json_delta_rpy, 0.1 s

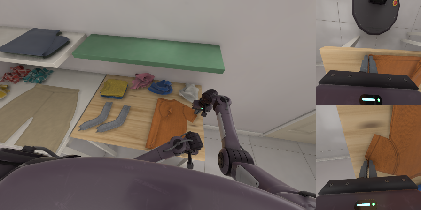R 578 -186 14, 7 8 -99, 0 100 8, 5. L 295 -100 14, 1 7 -100, 1 100 7, 3. Base. Head 10 56. Camera 124 11 726, 55 10 -83, 17 -99 0

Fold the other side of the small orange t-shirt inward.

{"right": {"position": {"x": -0.3, "y": 1.0, "z": 5.2}, "rotation": {"roll": -0.4, "pitch": -0.4, "yaw": 0.0}, "grip": 0.06}, "left": {"position": {"x": -0.1, "y": 0.0, "z": 2.0}, "rotation": {"roll": -0.3, "pitch": 0.2, "yaw": 0.0}, "grip": 0.00}}
